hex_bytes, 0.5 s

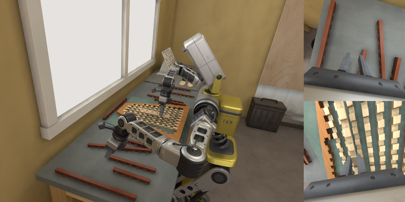R 110 595 1097, -10 98 -16, 30 18 94, 15. L -143 594 684, -38 92 13, 31 0 95, 25. Base. Camera 670, 3 42 91, 100 -8 0

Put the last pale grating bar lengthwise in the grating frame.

5213FE91C8958217E3FEE8B62F68AC80292D80AC5A800800800
